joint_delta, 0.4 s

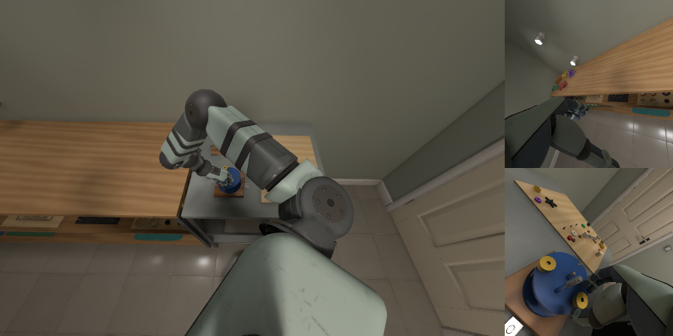R joints 106 11 26 84 66 -42 113, 416 -283 99, 0 -1 -100, -84 -55 1, 35, tips 12 15 104, 20 63 106, 5 63 106, -8 34 55. L joints 151 49 52 106 68 -10 -37, 511 278 422, 0 0 -100, -100 0 0, 81, tips 13 10 103, 18 -89 104, 3 -89 105, -11 -90 102. Torso joints 811. Base. Head -54 55. Camera 98 -57 733, 33 -46 -82, -81 -59 0

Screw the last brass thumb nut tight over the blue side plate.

R609523476579525500428501t500499500i499499500m500501500r500500500 L500499500500500500501500 B500500500
